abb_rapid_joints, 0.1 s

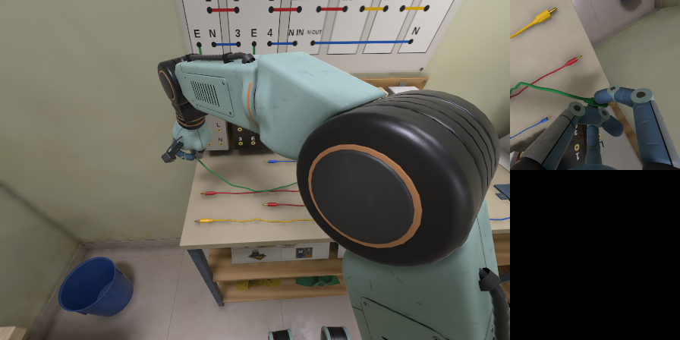R joints -36 21 72 -8 60 4, 513 348 145, 24 16 -96, 80 53 29, 18, tips 0 28 102, 11 1 132, -11 2 132. Torso joints 106. Base. Camera 75 206 535, 70 -4 -72, -6 -100 0
MoveAbsJ [-36.2,21.4,71.6,-8.3,60.3,4.1], vmax, fine, tool0;
g_MoveTo 18.1;
Set_thumb [0.0,28.4,102.1];
Set_index [11.1,1.5,132.0];
Set_middle [-11.4,2.3,131.9];
Set_torso [105.7];
Set_base [0.0,0.0,0.0];

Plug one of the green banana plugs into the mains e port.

MoveAbsJ [-39.0,24.9,66.7,-12.1,62.9,16.8], vmax, fine, tool0;
g_MoveTo 3.6;
Set_index [-0.8,1.2,125.3];
Set_middle [0.3,1.2,125.2];
Set_base [0.0,0.1,0.0];
